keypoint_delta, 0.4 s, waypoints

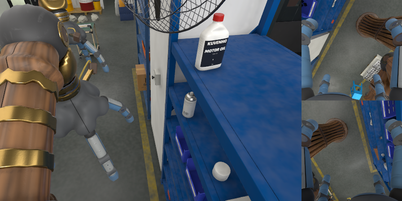R -152 373 284, 2 99 14, 59 10 -80, 195, tips 0 -110 179, 109 0 179, 0 109 179, -109 0 179. L -286 368 612, 9 99 -10, -7 -10 -99, 195, tips 0 110 179, 110 0 179, 0 -110 179, -110 0 179. Camera 746, -1 65 76, 100 1 0

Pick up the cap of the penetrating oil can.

R505507501515505488502494515t500512500i489500500m500489500r511500500 L512510497507505521509492491t500488500i488500500m500512500r512500500
